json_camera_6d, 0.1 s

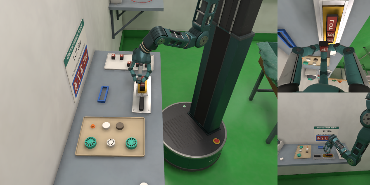R 2 -61 1183, -11 91 39, 85 29 -45, 15, tips 0 -21 152, 19 11 151, -4 2 151. Base. Camera 857, 0 -72 -70
{"arm": {"position": [0.002, -0.061, 1.183], "rotation": [0.523, -0.279, 0.805, 0.845, 0.291, -0.448], "gripper": 0.015, "thumb": [0.000, -0.021, 0.152], "index": [0.019, 0.011, 0.151], "middle": [-0.004, 0.002, 0.151]}, "base": [0.000, 0.000, 0.000]}

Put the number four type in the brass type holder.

{"arm": {"position": [0.016, -0.037, 1.176], "rotation": [0.513, -0.285, 0.810, 0.851, 0.289, -0.438], "gripper": 0.001, "thumb": [0.000, -0.011, 0.147], "index": [0.004, 0.002, 0.144], "middle": [0.008, -0.004, 0.143]}, "base": [0.000, 0.000, 0.000]}
